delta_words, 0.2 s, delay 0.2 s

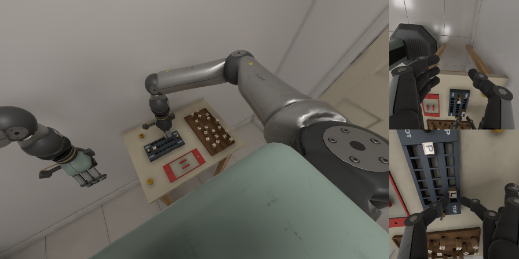R -148 639 409, -4 100 4, -52 -6 85, 19, tips 0 -19 144, 23 90 139, 0 18 146, -23 89 139. L -387 555 179, 0 100 0, -52 0 86, 52, tips 0 35 145, 23 -34 147, 0 -34 147, -23 -34 147. Base. Head -31 56. Camera 1503, 0 83 56, 100 0 0

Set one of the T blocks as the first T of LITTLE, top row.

R right 59 up 16 away 64 ccw 16 open 1t500500500i500512490m500500500r500513490 L right 0 tipaway 0 close 1t500499500i500500500m500500500r500500500 B500500500
